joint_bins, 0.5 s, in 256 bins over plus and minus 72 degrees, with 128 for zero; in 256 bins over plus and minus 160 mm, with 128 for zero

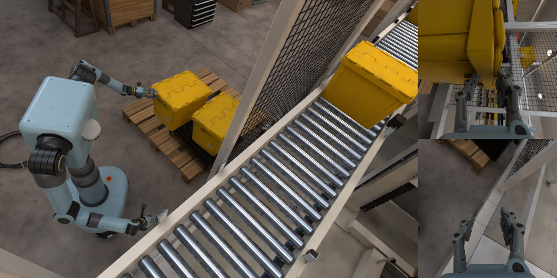R joints 2 13 76 58 -52 69, 454 -227 536, 46 52 -72, 88 -20 42, 55. L joints -31 52 71 -141 -44 106, 362 626 714, 100 5 -8, 8 -4 100, 38. Torso joints 355. Camera 489 -727 2077, 16 58 -80, 98 -1 19

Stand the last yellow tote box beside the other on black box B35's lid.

128 129 131 128 128 129 134 114 142 142 156 124 113 0 103
